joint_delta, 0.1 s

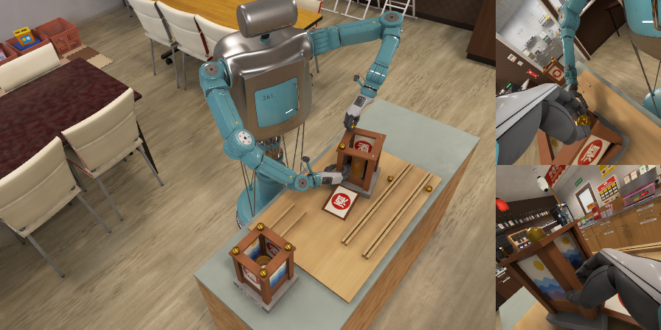R joints 73 9 -120 59 28 35 122, 433 120 932, -56 75 -34, 80 60 -1, 18, tips 15 30 124, 20 62 125, 3 64 126. L joints 118 75 -123 130 102 -43 -23, 356 223 1057, 0 0 -100, -37 93 0, 17, tips 15 -30 124, 25 -63 125, 7 -62 125. Torso joints 384. Base. Camera 1280 -565 2101, -65 22 -73, 42 90 -10

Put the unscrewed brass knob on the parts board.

R503502500506500497500485t502520493i500486495m500493497 L499503510502503492502485t501484495i498508498m500508497 T499 B500500500
